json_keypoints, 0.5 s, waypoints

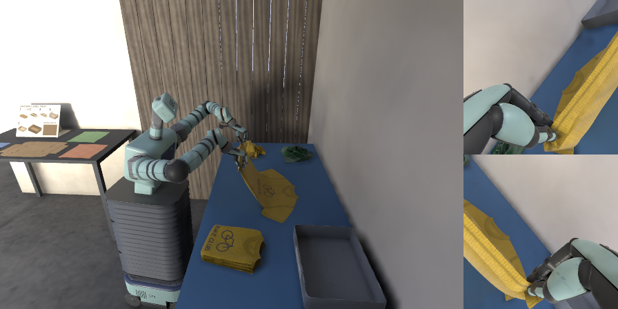R 552 -72 248, 13 3 -99, 97 20 13, 0, tips 11 33 105, 18 41 105, 2 42 106. L 507 242 247, 13 -1 -99, -99 9 -13, 0, tips 13 -31 105, 18 -42 106, 4 -40 105. Base. Camera 745 -1211 848, -19 89 -42, 98 20 -2
{"right": {"points": [536.2, -75.6, 366.9, 541.9, -74.5, 246.6, 561.3, -70.4, 249.2], "thumb": [10.9, 32.6, 104.9], "index": [18.3, 41.4, 105.3], "middle": [2.4, 42.2, 105.8]}, "left": {"points": [491.3, 244.2, 366.0, 497.2, 243.3, 245.7, 516.9, 241.5, 248.3], "thumb": [13.3, -31.0, 105.5], "index": [18.2, -42.1, 105.5], "middle": [4.0, -40.2, 104.9]}, "base": [0.0, 0.0, 0.000]}

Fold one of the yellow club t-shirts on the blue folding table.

{"right": {"points": [510.5, -78.2, 460.4, 527.2, -73.9, 341.3, 546.2, -69.4, 345.8], "thumb": [18.0, 70.0, 82.3], "index": [13.9, 16.6, 90.4], "middle": [4.9, 28.6, 97.9]}, "left": {"points": [479.0, 246.5, 461.7, 485.6, 245.8, 341.5, 505.3, 244.1, 344.2], "thumb": [18.0, -71.0, 81.9], "index": [14.4, -16.3, 89.9], "middle": [4.2, -28.4, 97.4]}}
